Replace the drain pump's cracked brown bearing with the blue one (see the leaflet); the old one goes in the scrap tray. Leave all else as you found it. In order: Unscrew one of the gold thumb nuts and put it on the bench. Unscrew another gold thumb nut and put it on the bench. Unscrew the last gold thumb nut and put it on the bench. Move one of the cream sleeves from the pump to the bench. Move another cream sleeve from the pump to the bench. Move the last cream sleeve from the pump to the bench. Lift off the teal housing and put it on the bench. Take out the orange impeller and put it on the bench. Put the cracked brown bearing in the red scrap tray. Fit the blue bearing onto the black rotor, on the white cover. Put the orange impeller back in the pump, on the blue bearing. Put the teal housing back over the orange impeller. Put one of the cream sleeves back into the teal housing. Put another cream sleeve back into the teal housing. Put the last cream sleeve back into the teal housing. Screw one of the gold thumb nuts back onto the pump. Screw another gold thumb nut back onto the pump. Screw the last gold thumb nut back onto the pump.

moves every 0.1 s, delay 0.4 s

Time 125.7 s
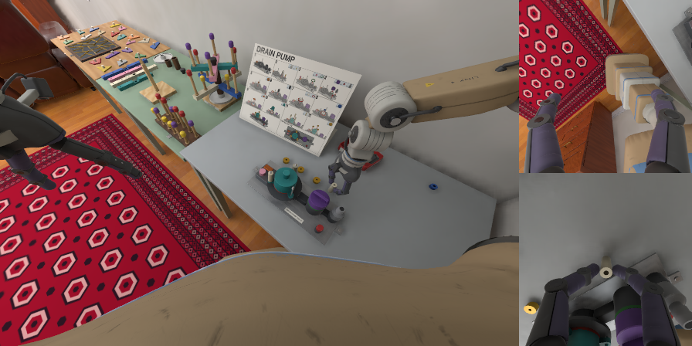C558 R560630321500600500521500402024t500479646i500520646e597530312 L423566290500600500599500515126t500575646i500426647e376487254

R453477518499482500500e482482502
R452482518500482500500e482487502
R456493516500483500500
R465506514500487500500
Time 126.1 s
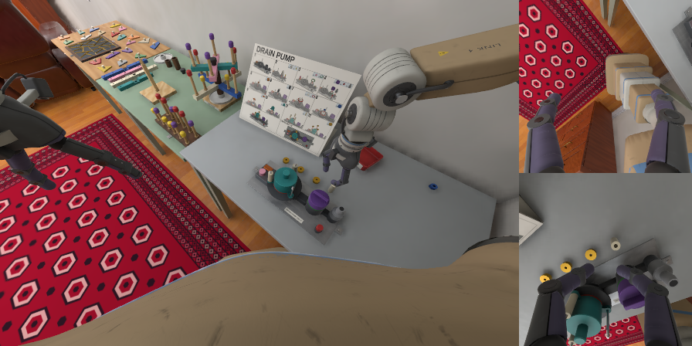C558 R548616325500600500536500407031t500475646i500524646e585521316 L423566290500600500599500515126t500575646i500426647e376487254

R479517510500492500500
R492523506
R499523503
R500519502
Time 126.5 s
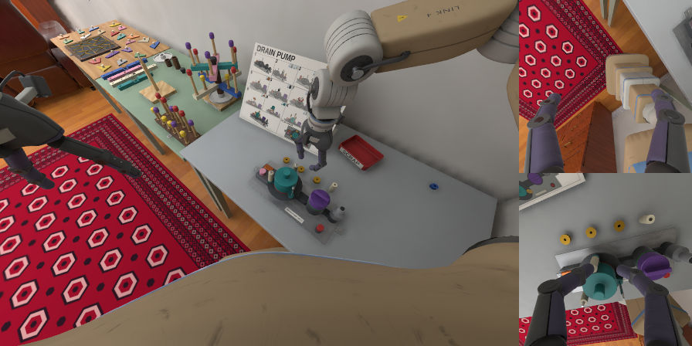C558 R530609331500600500559500419032t500475646i500524646e567518319 L423565290500600500599500515126t500575646i500426647e377486254

R499512502
hold
hold
hold
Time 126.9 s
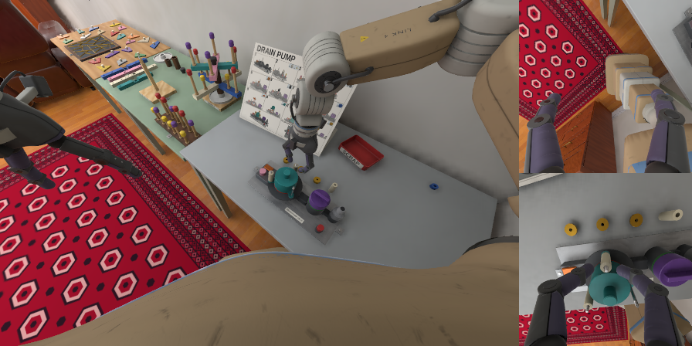C558 R527618332500600500562500422032t500475646i500524646e565524321 L423565290500600500599500515126t500575646i500426647e377486254

hold
hold
R499502504
hold
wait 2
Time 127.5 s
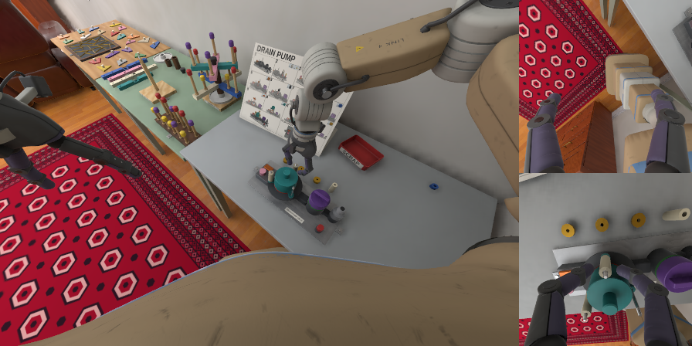C558 R527620332500600500562500422032t500475646i500524646e565524321 L423565290500600500599500515126t500575646i500426647e377486254

R499502503500499500500t500505500i500496500
R500502503500498500500
R500502503500500499500t500505500i500496500
Rt500505500i500496500
R498501503500501500500t500505500i500496500
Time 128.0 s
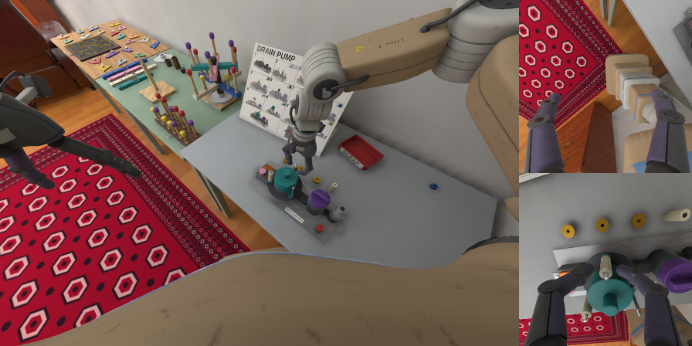C558 R527620332500600500563500422030t500476646i500523646e565524321 L423565290500600500599500515126t500575646i500426647e377486254

Rt500505500i500496500
R499502503t500505500i500496500
Rt500505500i500496500
Rt500502499i500497499
